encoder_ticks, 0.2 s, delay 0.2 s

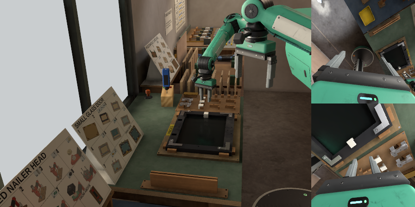R joints 84 58 -110 111 -103 68 6, 505 -307 88, -1 0 -100, 77 -64 0, 38. L joints 119 74 -92 111 -72 111 -106, 463 421 466, -1 0 -100, 56 -83 0, 110. Torso joints 729. Base. Camera 746 1369 821, 2 -91 -41, -100 0 -6
2998,2704,793,3307,876,2817,2114,38,3396,2888,1005,3312,1226,3310,845,110,729,0,0,2048

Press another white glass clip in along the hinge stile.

2997,2822,813,3289,903,2819,2306,38,3396,2888,1004,3311,1225,3310,844,110,729,0,0,2048
